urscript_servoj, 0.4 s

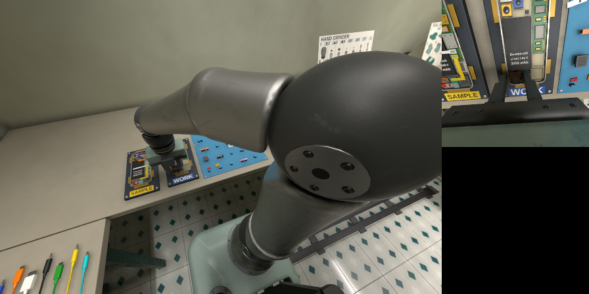R joints -16 -3 16 124 1 59 32, 329 188 29, 0 0 -100, 0 -100 0, 31. Torso joints 330. Camera 5 124 485, 61 -22 -76, -33 -94 0
servoj([-0.2868, -0.0526, 0.2818, 2.1720, 0.0137, 1.0218, 0.5647])
rq_move(183)
set_torso([0.330])

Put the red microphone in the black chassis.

servoj([-0.2865, -0.0566, 0.2814, 2.1667, 0.0149, 1.0308, 0.5633])
rq_move(171)
